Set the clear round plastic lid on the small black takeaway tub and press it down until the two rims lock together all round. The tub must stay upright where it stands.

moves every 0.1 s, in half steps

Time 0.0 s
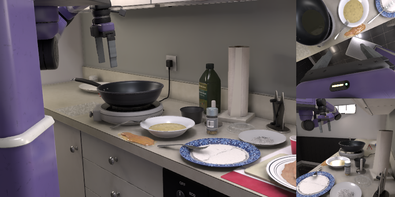C513 R464542583506599508547505412110e407495641

R499498498
R515504502501500497500
R541514505502502492500
R566524509504504488500
R584530512507506484500
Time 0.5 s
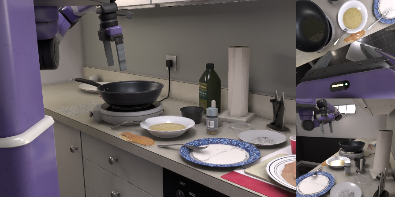C513 R472546585511599510546504411110e412497642

R595534514506506480500e549536507
R600534514505506478500
R601536516508506479500
R603536514508506479500
R603534514507506477500
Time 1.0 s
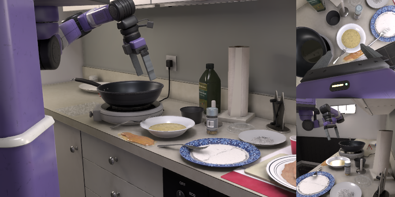C513 R499556589529595515541502409110e425506643

R601534516507508477500
R598534515508508479500e538548500
R597532513508506479500
R586528511505504481500
R569524509504504483500
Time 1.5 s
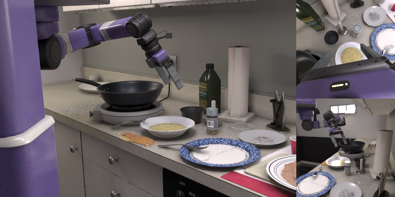C513 R528567594548586518536500407110e436517642

R545514508504504488500
R518502503
hold
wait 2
R500498500
hold
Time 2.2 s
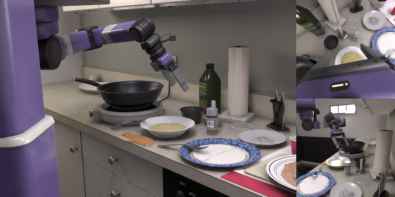C513 R532568595551584519534500406110e438520642

R499496498
hold
hold
R503498498500498500490
R522506498502492499500
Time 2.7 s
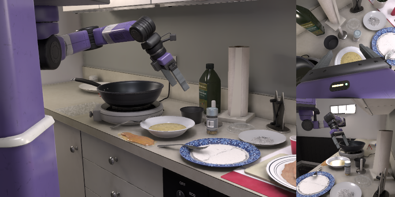C513 R532568594551584519535500406102e438520642

R547516497503484498500
R570524495504474495500
R583528494504470495500
R590530494506468494500
R592532493506466494500
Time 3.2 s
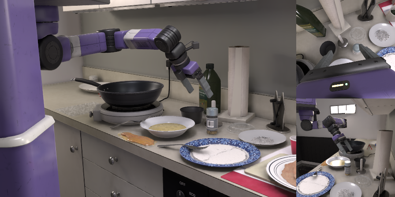C513 R552575594548581534556502417100e460522632

R592532493506466494500
R592532493507466493500
R592532493507466493500
R587532493506466494500
R577528495505466492500
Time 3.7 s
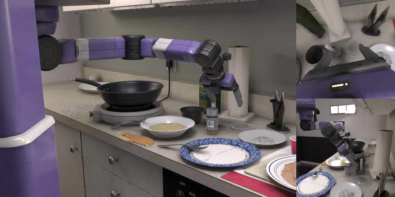C513 R580586592535577554582502443100e486528610

R564526498506466491500
R556532503506470494500
R549540507504476495500
R529538513504480495500
R509530515504484495500
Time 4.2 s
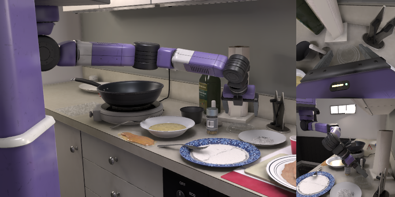C513 R592596594523573565594501465100e499535586

R500514512502490496500
R498504504
hold
hold
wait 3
R497494499
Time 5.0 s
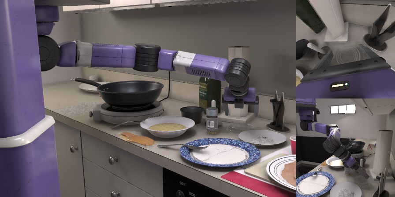C513 R592597595522572566595500468100e499536584

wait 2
R497496499
hold
R497500499
R497512499
R498524501
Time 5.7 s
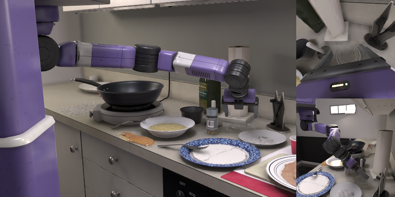C513 R592599595522572566595500468100e499537584

R498530501
R498530501
R497526499
R497520499
R497514499
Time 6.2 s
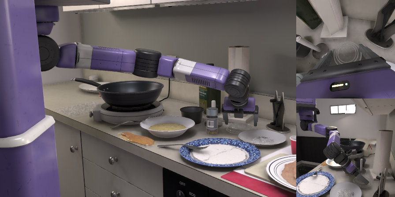C513 R592607596522572566595500468100e499541583

R498510501
R498504501
R497500499
hold
hold
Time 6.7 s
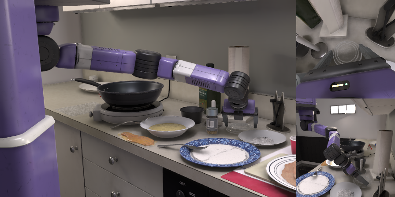C513 R592609596522572566595500468100e499543582

R498496501500500500496
hold
R497496499500500500496
hold
R499496498500500500496
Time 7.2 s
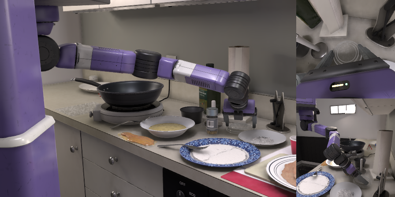C513 R592609596522572566595500468088e499542582

hold
R497496499500500500496
hold
R497494499500500500496
R497478499
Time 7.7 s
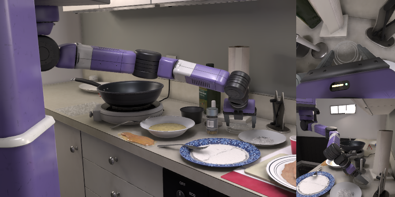C513 R592608596522572566595500468088e499542582

R496456500
R490434504500502500500
R487418506500504500500
R482408509500504500500
R477404512500506500500
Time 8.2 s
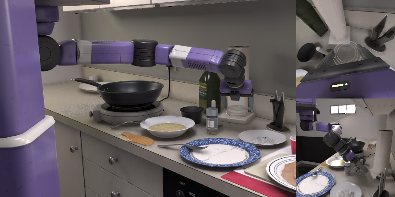C513 R590590597524572565594500465088e497532591

R463410520500512500500
R451424530500518500500
R435450540500524500500
R424474544501530502500
R419486547498532501500
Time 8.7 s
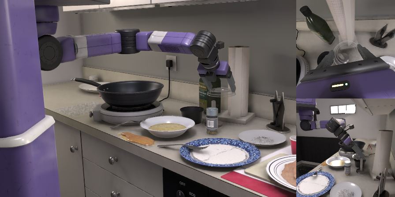C513 R575574606537571559585500447088e481522615

R417494548498532501500
R417502548500532500500
R421510546500532500500
R425524542498522501500
R436536537498512501500
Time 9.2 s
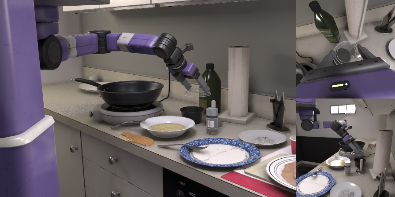C513 R551577619552572546566500425088e449523638

R451540528
R465534519501502502500
R482518509
hold
R500498500500500500500
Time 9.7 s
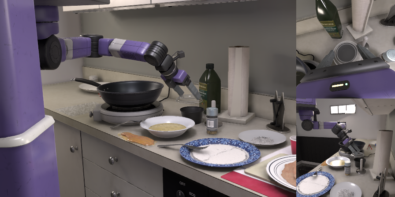C513 R545583623553572545565500424088e440528642

hold
hold
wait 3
R501498497
hold
R501498497
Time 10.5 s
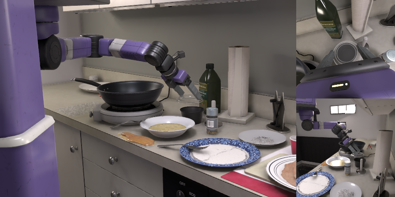C513 R545583623553572545565500424088e440528641

hold
hold
R505508509497500502500
R513520518496500505500
R515526521495500508500
R513526518495500508500
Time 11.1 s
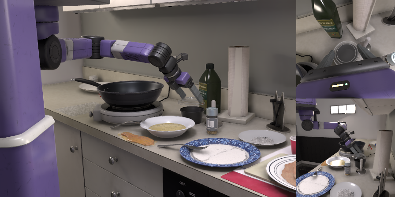C513 R548587626550575543565501424088e441529641

R509524511
R504522502498500501500
R499514498
R499508498
R496504498
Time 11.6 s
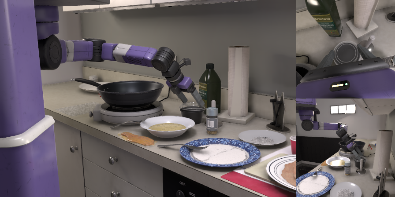C513 R549593628549577542565500424088e442532641

R495502496501500497500
R496502498504500495500
R499504498506500494500
R499504498506500494500e500502500
R499504498504500495500
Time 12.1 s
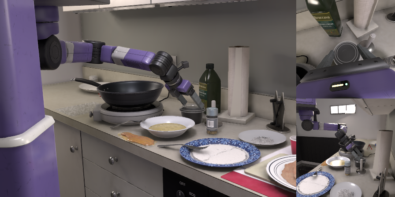C513 R549595627551574544565500424088e441534641

R499500498
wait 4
R497498499
hold
hold
hold
R500498500502500499510
R500498500502500499509
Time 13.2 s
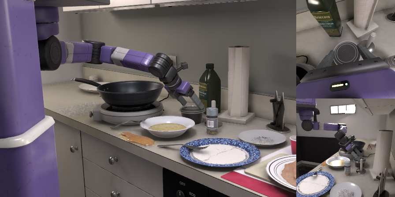C513 R548595627552572545565500424088e441534641

hold
hold
R499502498
R497510499
R497518499
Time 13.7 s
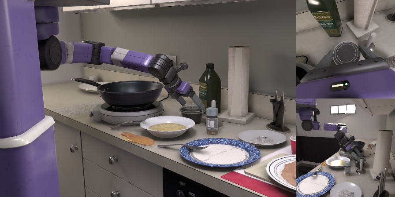C513 R548596627553571545565500424097e440535641

R497526499
R497534499
R497542499
R497548499
R496550498
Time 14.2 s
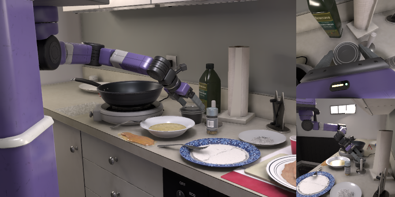C513 R549596628555569547565500424097e440537641

R493552497
R493552497
R494546499
R494534499
R494518499
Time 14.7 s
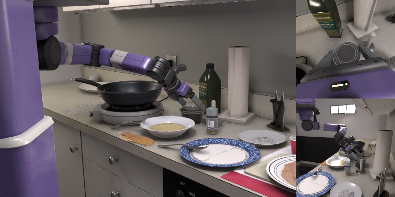C513 R549596628555569547565500424097e440537641

R496500498
R497480499
R496458498e499466503
R490440492e499454503
R482432483
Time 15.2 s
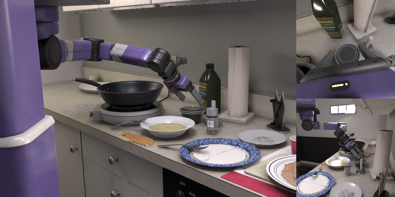C513 R547588627553572545565501424097e440530641

R475432478
R471436476
R472448477
R477460481
R485474488
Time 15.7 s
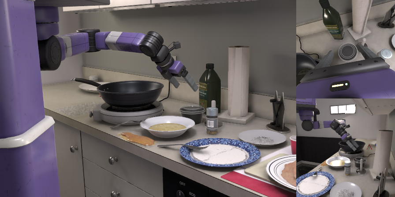C513 R540573621553572545565500424097e437521642

R494488494
hold
R499498498
hold
hold
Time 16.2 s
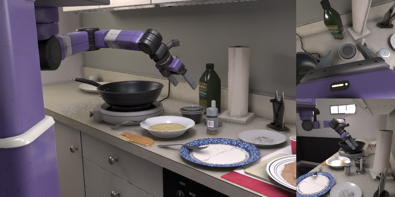C513 R540572620553572545565501424097e437520642

hold
hold
hold
hold
hold
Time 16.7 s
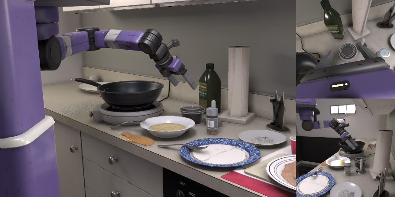C513 R540572620553572545565501424097e437520642

done
